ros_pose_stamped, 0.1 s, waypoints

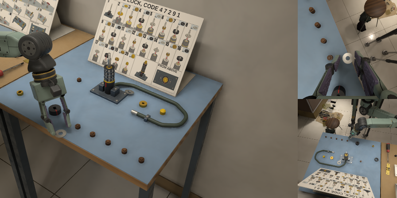R 542 -102 36, -11 -34 -93, -92 38 -3, 41. Base. Camera 80 -643 679, 70 37 -61, 52 -85 8
pose: {position: {x: 0.5417, y: -0.1015, z: 0.0359}, orientation: {x: 0.544, y: -0.819, z: 0.111, w: 0.143}}
gripper: {position: 0.0405}
base: {forward: 0.0000, left: 0.0000, turn_left: 0.000}

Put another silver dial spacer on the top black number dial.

pose: {position: {x: 0.5399, y: -0.1007, z: 0.0359}, orientation: {x: 0.611, y: -0.743, z: 0.184, w: 0.199}}
gripper: {position: 0.0400}
base: {forward: 0.0001, left: 0.0001, turn_left: 0.000}
